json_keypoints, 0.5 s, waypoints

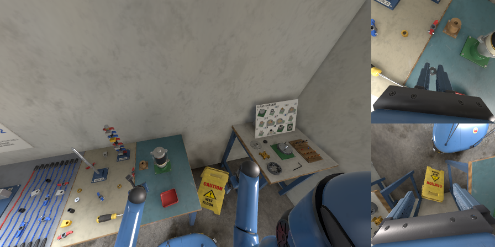R 321 -333 179, 0 0 -100, 0 100 0, 94. L 448 199 109, 50 18 -85, 35 -94 0, 19. Base. Camera 111 -18 939, 70 -13 -70, -18 -98 0
{"right": {"points": [320.4, -333.0, 299.2, 320.6, -389.8, 179.1, 320.6, -275.8, 179.2]}, "left": {"points": [388.6, 176.9, 210.5, 455.2, 180.7, 108.8, 441.7, 217.4, 108.8]}, "base": [0.0, 0.0, 0.000]}

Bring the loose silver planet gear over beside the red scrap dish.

{"right": {"points": [320.1, -331.3, 299.8, 320.4, -388.4, 179.8, 320.4, -274.4, 179.7]}, "left": {"points": [388.5, 178.3, 210.3, 451.8, 191.0, 108.7, 444.8, 209.7, 108.6]}, "base": [5.0, -47.3, 0.035]}
